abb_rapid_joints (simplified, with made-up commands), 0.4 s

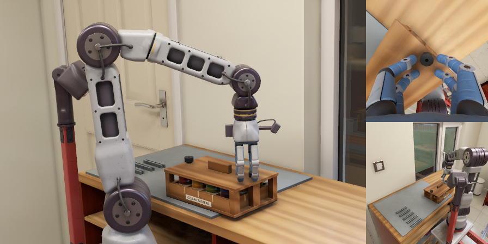R joints 32 -11 124 0 67 96, 591 -170 110, 0 -1 -100, -61 -79 0, 39, tips 18 -27 147, 18 28 147, -18 25 147, -18 -25 146. Torso joints 246. Base. Camera -418 -1314 601, 56 80 -22, 81 -59 -5
MoveAbsJ [31.8,-11.1,124.1,-0.2,66.7,95.8], v10, fine, tool0;
g_MoveTo 39.2;
Set_thumb [18.2,-27.5,146.6];
Set_index [18.4,27.7,146.7];
Set_middle [-18.4,24.5,146.6];
Set_ring [-18.4,-24.6,146.4];
Set_torso [245.8];
Set_base [0.0,0.0,0.0];

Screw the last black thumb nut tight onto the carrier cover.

MoveAbsJ [34.6,-10.4,123.4,-0.2,66.5,40.9], v50, fine, tool0;
g_MoveTo 37.0;
Set_thumb [18.2,-26.3,146.5];
Set_index [18.4,27.2,146.7];
Set_middle [-18.4,26.4,146.4];
Set_ring [-18.4,-26.6,146.4];
Set_base [0.2,0.0,0.0];
